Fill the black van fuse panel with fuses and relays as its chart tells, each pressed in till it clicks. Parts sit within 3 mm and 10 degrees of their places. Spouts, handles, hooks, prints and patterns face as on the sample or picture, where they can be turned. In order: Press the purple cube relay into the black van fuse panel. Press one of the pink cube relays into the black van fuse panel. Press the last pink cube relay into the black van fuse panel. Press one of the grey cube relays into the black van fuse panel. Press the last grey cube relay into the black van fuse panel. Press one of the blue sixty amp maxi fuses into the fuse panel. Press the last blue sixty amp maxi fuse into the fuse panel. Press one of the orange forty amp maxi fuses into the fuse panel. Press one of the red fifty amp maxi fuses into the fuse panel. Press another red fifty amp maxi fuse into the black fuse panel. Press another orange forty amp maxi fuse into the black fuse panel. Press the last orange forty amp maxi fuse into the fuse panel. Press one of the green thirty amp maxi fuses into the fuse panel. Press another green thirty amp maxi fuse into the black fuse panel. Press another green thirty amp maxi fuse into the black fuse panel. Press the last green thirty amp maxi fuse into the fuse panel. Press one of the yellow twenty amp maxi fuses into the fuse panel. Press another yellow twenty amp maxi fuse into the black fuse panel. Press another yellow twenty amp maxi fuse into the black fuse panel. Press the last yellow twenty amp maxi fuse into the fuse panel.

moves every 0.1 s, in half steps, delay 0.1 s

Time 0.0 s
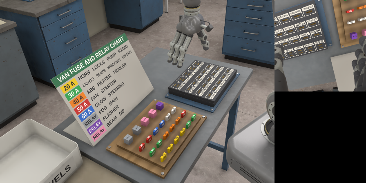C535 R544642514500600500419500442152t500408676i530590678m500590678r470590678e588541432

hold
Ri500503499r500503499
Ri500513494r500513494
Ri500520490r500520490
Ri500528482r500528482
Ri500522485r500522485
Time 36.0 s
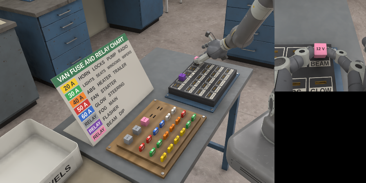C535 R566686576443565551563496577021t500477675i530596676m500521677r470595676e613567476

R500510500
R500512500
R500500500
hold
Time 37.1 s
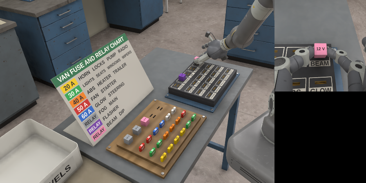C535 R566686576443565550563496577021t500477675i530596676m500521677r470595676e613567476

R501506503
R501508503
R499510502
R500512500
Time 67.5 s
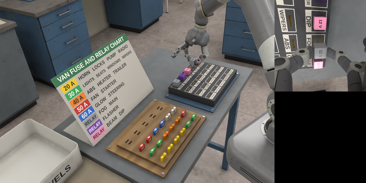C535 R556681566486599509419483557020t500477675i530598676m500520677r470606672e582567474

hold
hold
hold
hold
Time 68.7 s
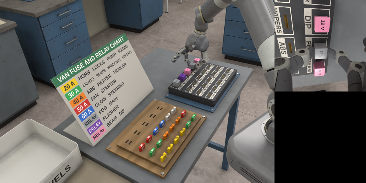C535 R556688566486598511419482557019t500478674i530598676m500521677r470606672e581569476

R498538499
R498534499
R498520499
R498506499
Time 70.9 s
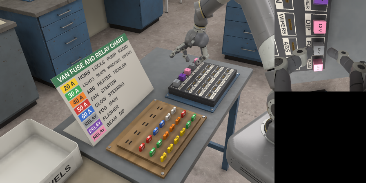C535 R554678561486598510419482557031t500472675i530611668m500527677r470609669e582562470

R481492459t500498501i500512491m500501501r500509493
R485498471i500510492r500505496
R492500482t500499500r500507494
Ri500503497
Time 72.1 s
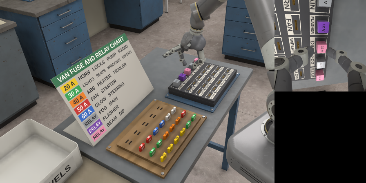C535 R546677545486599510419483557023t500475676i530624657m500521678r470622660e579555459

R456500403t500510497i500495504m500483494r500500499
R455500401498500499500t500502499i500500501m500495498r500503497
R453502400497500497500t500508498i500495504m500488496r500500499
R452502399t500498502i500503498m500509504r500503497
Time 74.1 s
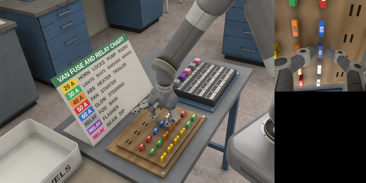C535 R508692464491599506419490557017t500479676i530625657m500519678r470625657e565546428

R500500500
hold
Rt500505500m500496500
hold
Rt500505500m500496500
Rt500505500m500495500
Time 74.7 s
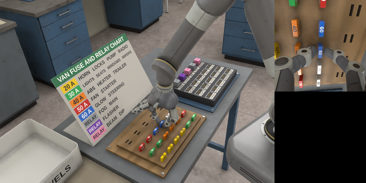C535 R508693464491599506419490557010t500483676i530625657m500516678r470625657e565546428

Rt500505500
Rt500505500m500495500
Rt500507497i500499501m500490496r500499501
Rt500519490i500496503m500470483r500496503
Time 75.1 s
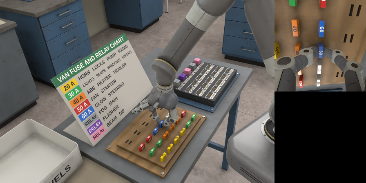C535 R508692464491599506419490557005t500486676i530625657m500514679r470625657e565546428

Rt500531481i500493506m500454468r500493506
Rt500533479i500492507m500451464r500492507
R500492500t500533480i500492506m500451465r500492506
R500478500i500492506r500492506
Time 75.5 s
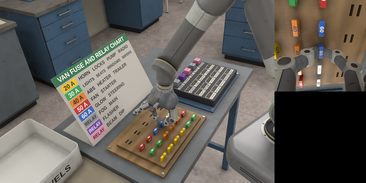C535 R508692464491599506419490557001t500488675i530616664m500513677r470617664e565545428

R502454505i500492506r500492506
R505428510i500492505r500492505
R519424530i500493505r500493505
R538444559i500497502r500497502
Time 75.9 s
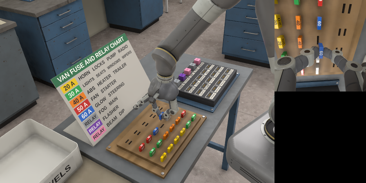C535 R510678467491599506419489557001t500488675i530607671m500513677r470607671e575541423

R553470581i500497502r500497502
R559488590i500501499r500501499
R558498591
R560502592
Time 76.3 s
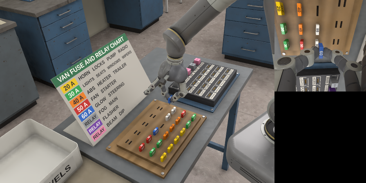C535 R522674486491599506419490557001t500488675i530603674m500513677r470603674e579541428

R560502592501500498500
R560500592
R560500592
R561500590e496514539
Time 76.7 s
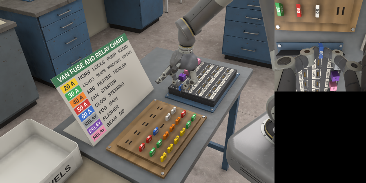C535 R536675507492600505418490557001t500488675i530603673m500513677r470603673e580543437

R561500590
R558500591
R560500592
R560500592
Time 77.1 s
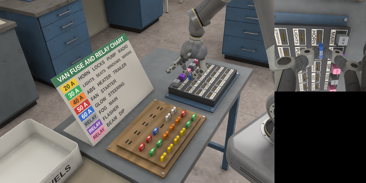C535 R550675527492600505418490557001t500488675i530603673m500513677r470603673e580548447

R559500590
R559500590
R560500592
R560500592
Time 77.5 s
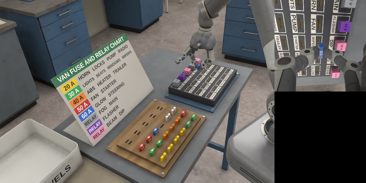C535 R563674547492600505418490557001t500488675i530603673m500513677r470603673e582555460

R559502590
R556504584
R547516570
R530534545
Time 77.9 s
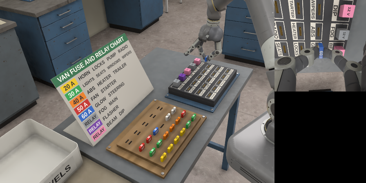C535 R575676565492600505418490557001t500488675i530603673m500513677r470603673e586564473

R513542522
R504534508t500532481m500450464
R500518500
R499508497
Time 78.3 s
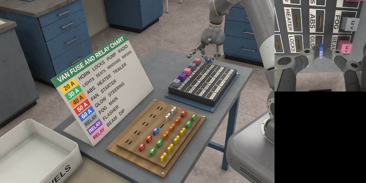C535 R577683568492600505418490557001t500488675i530603673m500513677r470603673e587569477

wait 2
R500498500
hold
R500500500
R500506500
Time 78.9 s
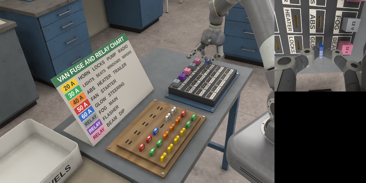C535 R577683568492600506418490557001t500488675i530603673m500513677r470603673e587568477

R501512498
R501516498
R500518500
R500522500
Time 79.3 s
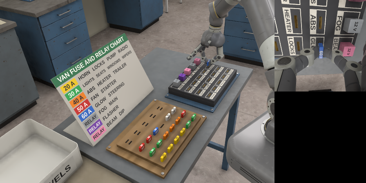C535 R577686568492600506418490557001t500488675i530603673m500513677r470603673e587569478

R500530500
R500536500
R498544499t500532480m500451465
R498536499
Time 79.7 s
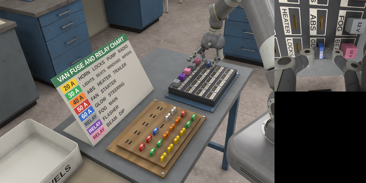C535 R578689568492599507419489557001t500488674i530603673m500513677r470603673e587570479

R498534499
R497520501
R497506501
R498500499
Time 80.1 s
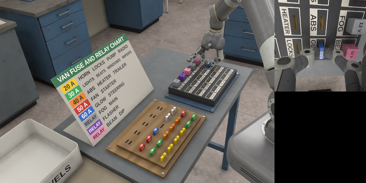C535 R578689568492599506419489557001t500488674i530603673m500513676r470603673e587570479

R498496499
hold
R498496499
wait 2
R500500500
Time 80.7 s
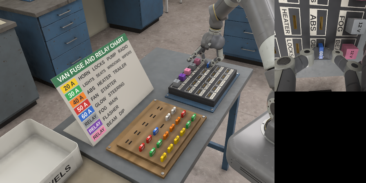C535 R578688568492599506418490557001t500488674i530603673m500513676r470603673e587570479

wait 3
Rt500520490i500503498m500468483r500503498
Rt500504499i500501500m500494498r500501500
Rt500499500m500501500
Rt500498500m500502500
Rt500497499m500502499
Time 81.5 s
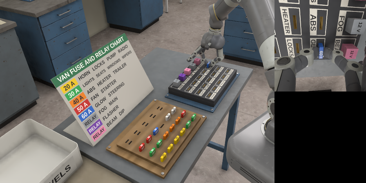C535 R578688568492599506418490557005t500486675i530603674m500515677r470603674e587570479

Ri500498501m500502499r500498501
Rt500497500i500501500m500502500r500501500
Rt500497500i500503498r500503498
R500492500i500504498r500504498
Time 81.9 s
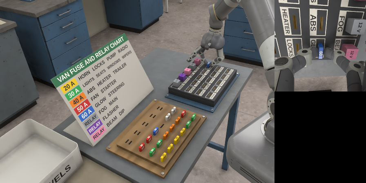C535 R577688568492600506418490557011t500483674i530604673m500517677r470604673e587570479

R500478500t500497501i500513491m500501501r500513491
R494460494t500497501i500513491m500502501r500513491
R484446475i500510493r500510493
R470448453t500498501i500508493r500508493
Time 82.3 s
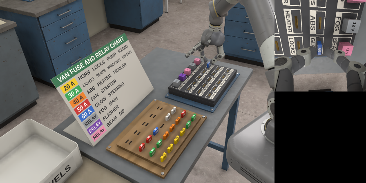C535 R576680566492599506418490557015t500480675i530616664m500518678r470616664e587566474

R453470430t500498501i500507494r500507494
R442492415i500507494r500507494
R440500408
R442500409i500503498
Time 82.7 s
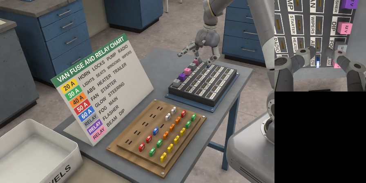C535 R564677548492599506418490557017t500479676i530624658m500519678r470624658e583555461

R442500409r500501499
R439500410
R439500410
R439502410
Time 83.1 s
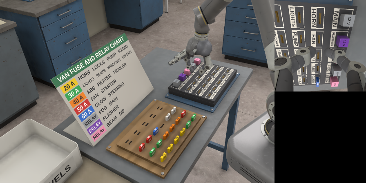C535 R550677528492599506419490557017t500479676i530624658m500519678r470625657e580548449

R440502408
R442500409
R441500410
R439502410
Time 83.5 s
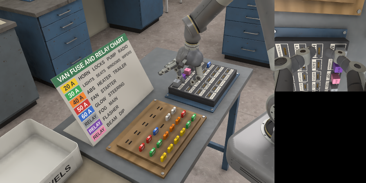C535 R537677508492599506419490557017t500478676i530624658m500519678r470625657e579544438

R440502408
R440500408
R441500410
R441502410
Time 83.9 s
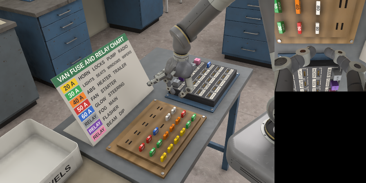C535 R523677488492599506419490557017t500478676i530624658m500519678r470625657e577542429

R439500410
R440500408
R440502408
R442510413
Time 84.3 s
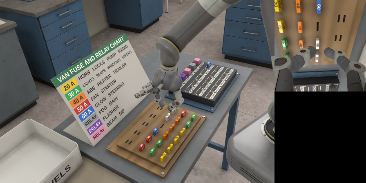C535 R509677468492599506419490557017t500478676i530624658m500519678r470625657e575541423

R448528421
R461544439
R478556466
R493554489
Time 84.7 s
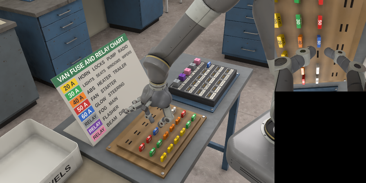C535 R500686454493600506418490557017t500478676i530624658m500519678r470625657e566544422

R500540500
R502524501
hold
hold
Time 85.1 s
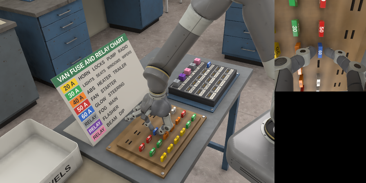C535 R500693454492600506418490557017t500478676i530624658m500519678r470625657e561546424

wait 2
Rt500505500m500496500
hold
Rt500505500m500496500
Rt500505500m500496500
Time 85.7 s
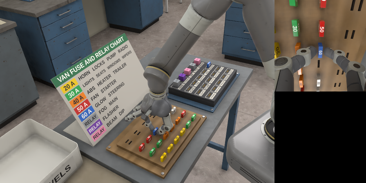C535 R501692454492600506418490557011t500482676i530624658m500516678r470625657e562546424

Rt500505500m500496500
Rt500505500m500496500
Rt500509496i500499500m500485494r500498502
Rt500522488i500497503m500466480r500495505
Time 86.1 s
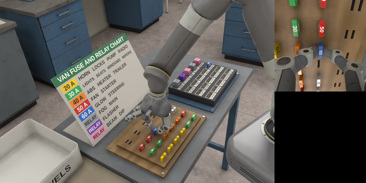C535 R501692454492600506418490557006t500485676i530624658m500514679r470625657e562546424

Rt500533479i500493505m500451464r500493506
Rt500533479i500493506m500451464r500492507
R500496500t500533480i500492506m500451465r500492506
R500482500i500492506r500492506
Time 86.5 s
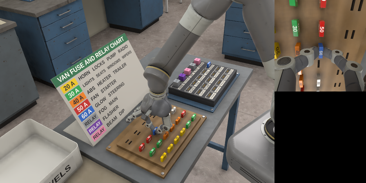C535 R501692454492600506418490557001t500488675i530616664m500512677r470618663e562546424

R501462503t500532481i500492505r500492506
R505438504i500493504r500492505
R518426515i500494503
R545436535i500493504r500497502
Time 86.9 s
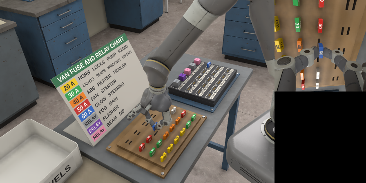C535 R501682455492599506418490557001t500488675i530606671m500512677r470608670e571542421

R566458554i500493504r500495502
R577482562i500493503r500495503
R580496565r500497502
R582500568i500497501r500496502
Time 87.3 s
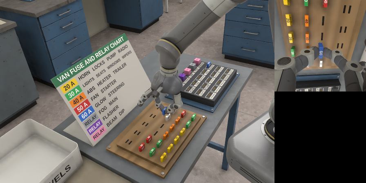C535 R516674467492599506418490557001t500488675i530598675m500512677r470602673e582539420

R582500568i500497501r500498501
R580500565
R580500565m500450464r500499500
R580500565
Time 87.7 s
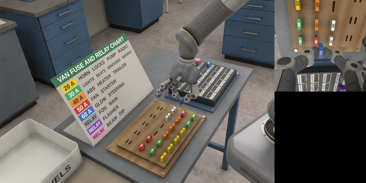C535 R534674481491599505418490557001t500488675i530595676m500512677r470600675e587538422

R582500566
R582500566r500497501
R579502565
R575506562r500496501
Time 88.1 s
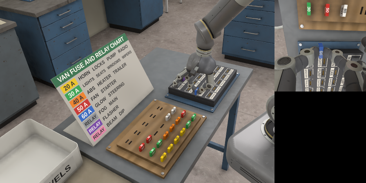C535 R553674496491599506418490557001t500488675i530595676m500512677r470597675e589539427

R564516551
R543530535
R521540518e482512532
R506534506e481510523
